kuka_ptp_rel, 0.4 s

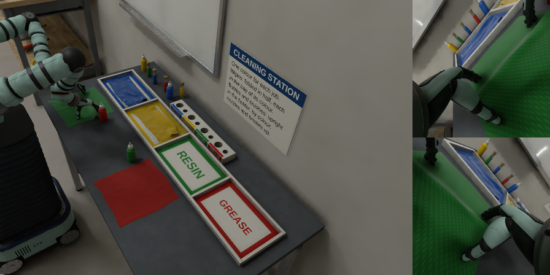R joints 122 38 -130 130 -164 73 -59, 441 -96 7, 1 0 -100, 100 -1 1, 81, tips 12 -10 103, 18 89 104, 3 90 105. L joints 97 48 -102 129 63 -94 144, 443 84 7, 2 0 -100, -100 1 -2, 81, tips 13 11 103, 18 -88 104, 3 -89 105. Torso joints 170. Base. Camera 95 -1402 1066, 47 56 -68, 80 -60 7

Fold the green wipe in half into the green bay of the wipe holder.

R: PTP_REL {A1 0.10, A2 -0.02, A3 -0.01, A4 0.20, A5 -0.08, A6 0.19, A7 0.08}
R: GRIP(58.8)
R: SET_thumb({thumb_x 0.0, thumb_y 8.0, thumb_z 1.0})
R: SET_index({index_x -0.1, index_y -9.1, index_z 0.4})
R: SET_middle({middle_x -0.1, middle_y -1.1, middle_z 0.6})
L: PTP_REL {A1 0.04, A2 0.01, A3 0.00, A4 0.20, A5 0.06, A6 -0.22, A7 0.20}
L: GRIP(69.2)
L: SET_thumb({thumb_x -0.1, thumb_y -2.6, thumb_z 0.4})
L: SET_index({index_x -0.1, index_y 9.9, index_z -0.2})
L: SET_middle({middle_x -0.8, middle_y 2.2, middle_z 0.5})
